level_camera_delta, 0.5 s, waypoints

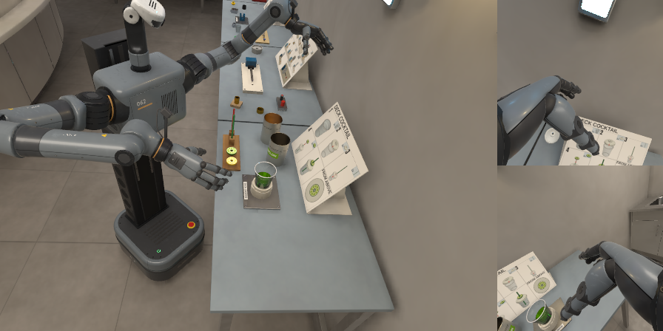R -27 613 595, 64 58 50, 62 0 -79, 96, tips 17 -13 122, 29 104 124, 6 107 125, -18 107 121. L 331 486 1144, 37 58 -72, -89 0 -46, 96, tips 17 13 122, 29 -106 123, 6 -107 125, -18 -107 121. Base. Camera 960, 8 71 70, 99 -12 0

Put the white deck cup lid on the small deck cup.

R498500499500502500500t500500500i500502500m500500500r500500500 L500499498500500500500 B500500595
